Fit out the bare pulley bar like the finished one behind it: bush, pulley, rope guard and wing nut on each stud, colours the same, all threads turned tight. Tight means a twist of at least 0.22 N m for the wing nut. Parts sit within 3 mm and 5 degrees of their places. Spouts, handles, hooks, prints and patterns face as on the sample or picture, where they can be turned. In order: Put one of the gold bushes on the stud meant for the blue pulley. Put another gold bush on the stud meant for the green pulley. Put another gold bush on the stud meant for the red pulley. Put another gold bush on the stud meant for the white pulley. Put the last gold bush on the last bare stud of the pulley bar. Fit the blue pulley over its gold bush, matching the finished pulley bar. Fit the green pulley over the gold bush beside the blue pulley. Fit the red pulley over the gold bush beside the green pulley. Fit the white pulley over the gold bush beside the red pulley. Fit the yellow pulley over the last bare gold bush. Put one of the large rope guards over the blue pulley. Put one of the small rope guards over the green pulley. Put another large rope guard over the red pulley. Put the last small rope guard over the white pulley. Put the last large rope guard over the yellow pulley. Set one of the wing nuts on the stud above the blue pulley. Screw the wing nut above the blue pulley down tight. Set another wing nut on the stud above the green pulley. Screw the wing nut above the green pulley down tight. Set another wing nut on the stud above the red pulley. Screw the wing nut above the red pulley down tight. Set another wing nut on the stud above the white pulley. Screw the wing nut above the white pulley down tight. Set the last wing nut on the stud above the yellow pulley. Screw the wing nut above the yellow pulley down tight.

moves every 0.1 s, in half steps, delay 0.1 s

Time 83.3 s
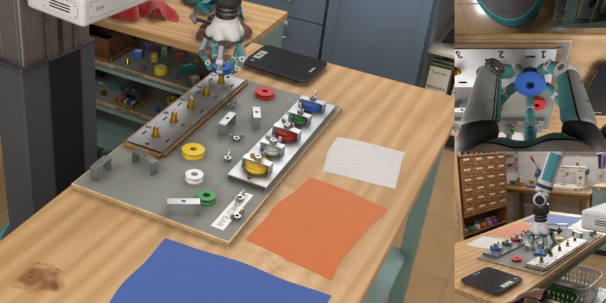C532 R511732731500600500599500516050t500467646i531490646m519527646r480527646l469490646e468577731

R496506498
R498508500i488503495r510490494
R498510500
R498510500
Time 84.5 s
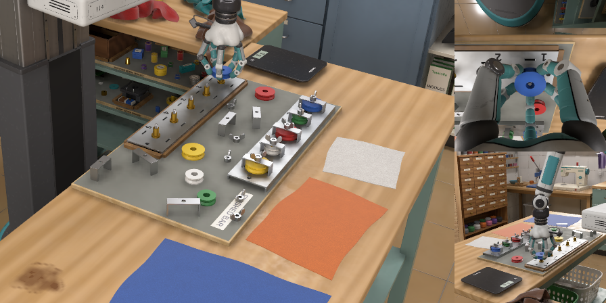C532 R510735731500600500599500516050t500467646i530490646m519526646r480527646l469490646e470579731

R497498494
R500498496
R500498498
R500500500
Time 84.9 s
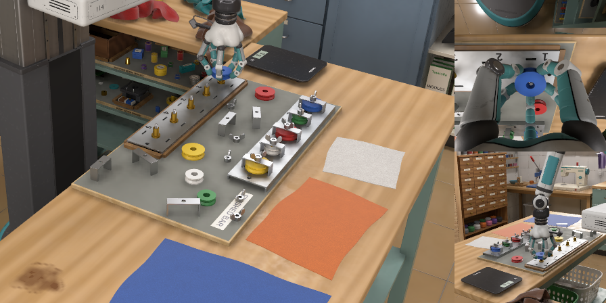C532 R511735731500600500599500516050t500467646i531490646m520527646r481527646l469490646e471579731

R500504502
R498506500
R496508500
R496510500
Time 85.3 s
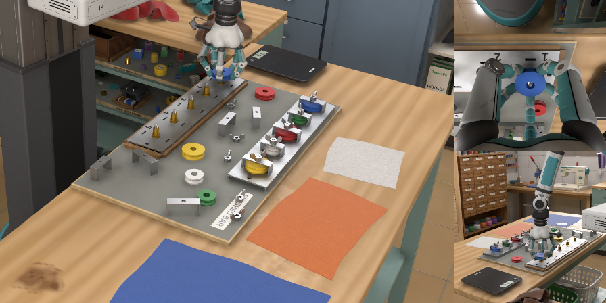C532 R511737731500600500599500516050t500467646i531490646m520527646r481527646l469490646e472580731

R498510500
R498510498
R496510498
hold
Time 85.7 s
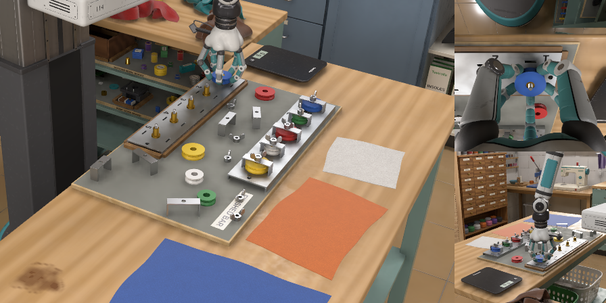C532 R511740731500600500599500516050t500467646i531490646m520527646r481527646l469490646e474582731

hold
R498498500t500511495i488503496m489489494r509489495
hold
hold
hold
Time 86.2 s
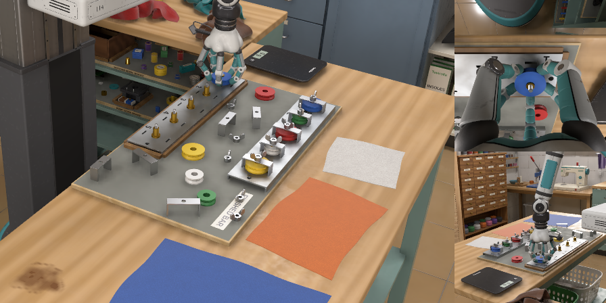C532 R511740731500600500599500516051t500467646i531490646m520527646r480527646l469490646e474582731

Rt500507498i493502498m493493497r506493498l508502498
Rt500501500i499500500m499499500r501499500l501500500
Rt500499500i501500500m501500500r500501500l499500500
Rm500501500
Rt500499499m500501499r500501499l499500499
Ri501500500r499501500
Rt500496500i504499500m502503500r498503500l497499500
Rt500497500i504498500m502503500r498503500
Rl497499500
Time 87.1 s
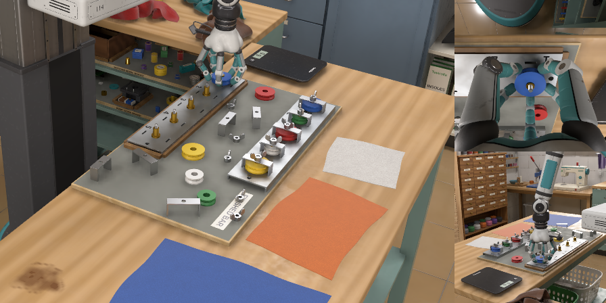C532 R511740731500600500599500516059t500463646i535489646m522530646r478531646l465489646e474582731

Rt500499500i502499500l497499500
Rt500499501i502500500m501501500
Rt500498501
Rl499499501
Rr499500500
hold
R498494500
R498480500
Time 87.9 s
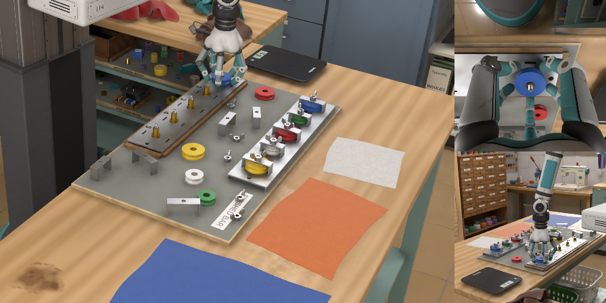C532 R511740731500600500599500516063t500460646i538488646m523532646r476532646l462487647e474582731

R497462492t500502500i498501500m499499500r502499500l503501499
R495448474500498498500t500501500i498500500r501499500
R492450449t500509497i487504496m492489496r508489496l514505495
R493468420500496500500t500501500i499500500m499499500r501499500l501501500
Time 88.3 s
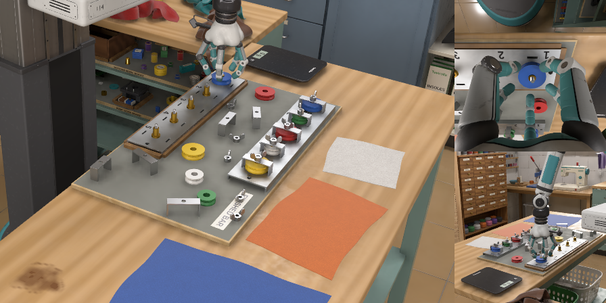C532 R510732727501600500599499517061t500462646i536488646m522531646r478531646l464488646e466576728

R494486402t500502500i498501500m499498500r501498500l502501500
R493496396500496500500t500508498i489504497m494491497r507491497l510503497
R493498394498494500500t500500501i501500501m501501501r499501501l498499501
R493498394i503499501
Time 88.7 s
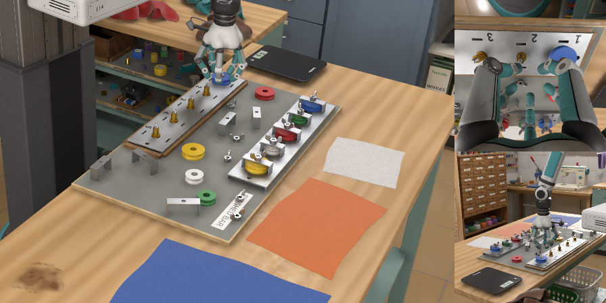C532 R509729707500600501598499519044t500469645i528491644m517524644r483524644l472491644e464576717

R493498396498496500500
R493498396500496500500
R491498394500496500500
R491498394498496500500
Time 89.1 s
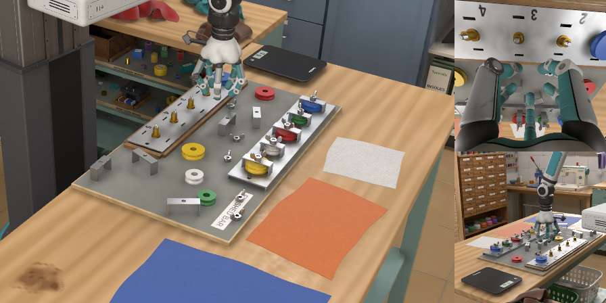C532 R508729685500600501597500523054t500465647i533489646m521528646r479528646l466489646e463578705

R493498396498494500500
R493500396
R493500396498496500500
R491498394498496500500
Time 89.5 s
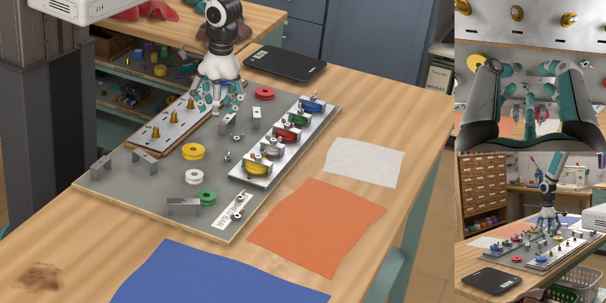C532 R507729662500600501597500526054t500465647i533489646m521528646r479528646l466489646e462582694

R491498394498496500500
R493498396498496500500
R493498396498496500500
R493498396500496500500
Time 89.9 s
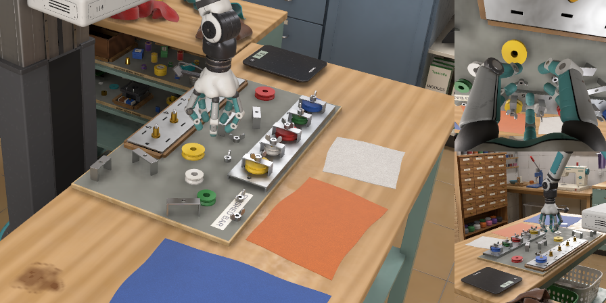C532 R506729639500600500596500529054t500465647i533489646m521528646r479528646l466489646e460588684

R493498396500496498500
R493498396498496498500
R493498398498494500500
R493500398
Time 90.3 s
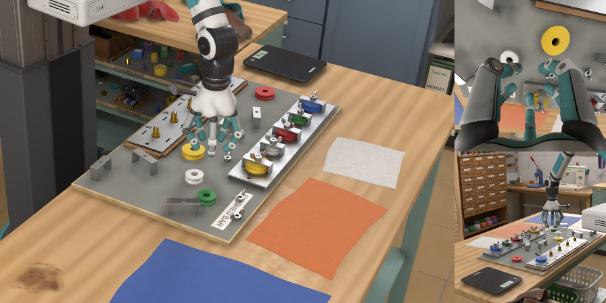C532 R505729617500600500595500532054t500465647i533489646m521528646r479528646l466489646e459597674

R493504400498496500500
R494512408498496498500
R494520426500496498500
R496526458
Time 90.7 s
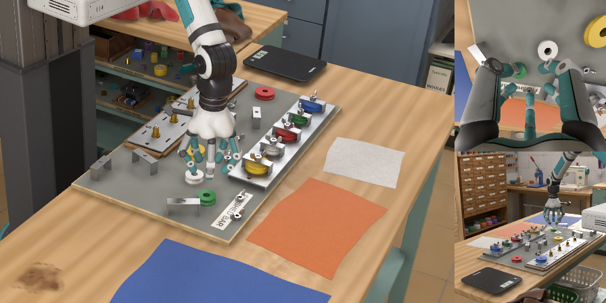C532 R504731596500600500594500535054t500465647i533489646m521528646r479528646l466489646e458609664

R498524484498498500500
R500512498
R500502502
hold
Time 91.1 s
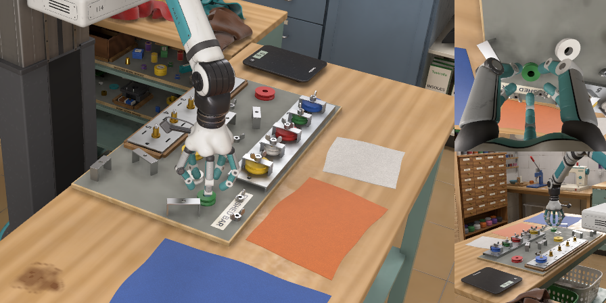C532 R504735592500600500593500536054t500465647i533489646m521528646r479528646l466489646e459613662

hold
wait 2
R498498504
hold
hold
